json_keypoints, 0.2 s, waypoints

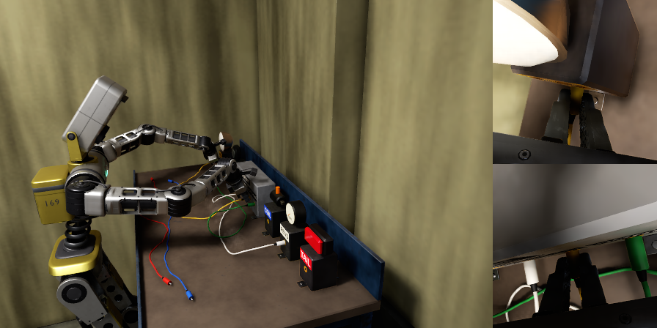R 645 -20 58, 43 31 -85, 0 -94 -34, 12. L 647 515 57, 43 58 -69, 0 -77 -64, 12. Base. Camera 254 -1379 699, 27 91 -33, 95 -30 -4
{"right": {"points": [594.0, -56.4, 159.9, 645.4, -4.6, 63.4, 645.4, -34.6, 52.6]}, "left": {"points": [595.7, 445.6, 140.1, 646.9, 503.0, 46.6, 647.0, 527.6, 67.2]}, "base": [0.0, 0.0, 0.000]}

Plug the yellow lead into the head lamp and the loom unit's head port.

{"right": {"points": [593.3, -57.2, 161.0, 644.7, -10.9, 62.4, 644.7, -29.7, 55.6]}, "left": {"points": [593.7, 444.9, 140.3, 644.7, 506.7, 50.5, 644.8, 522.1, 63.4]}, "base": [0.1, 0.0, 0.000]}
